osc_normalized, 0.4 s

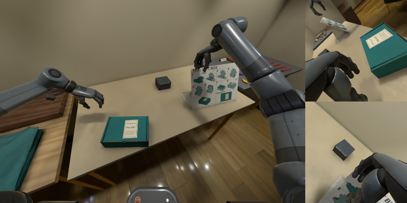R 706 -292 1090, -13 -7 -99, 90 40 -15, 36, tips 17 20 124, 26 73 124, 6 73 125, -15 73 121. L 532 339 944, 0 0 -100, -23 97 0, 50, tips 17 -14 124, 27 -80 124, 6 -80 124, -16 -80 121. Base. Head 0 45. Camera 132 0 1380, 71 0 -71, 0 -100 0

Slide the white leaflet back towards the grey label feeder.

[0.000, 0.000, 0.000, 0.000, 0.000, 0.000, 0.26, 0.000, 0.000, 0.000, 0.000, 0.000, 0.000, 0.000, 0.000, 0.000, 0.000, 0.000, 0.000, 0.002, 0.001, -0.001, 0.000, 0.000, 0.000, -0.04, 0.000, 0.000, 0.000, 0.000, 0.000, 0.000, 0.000, 0.000, 0.000, 0.000, 0.000, 0.000, 0.484, 0.000, 0.000, 0.000, 0.000]
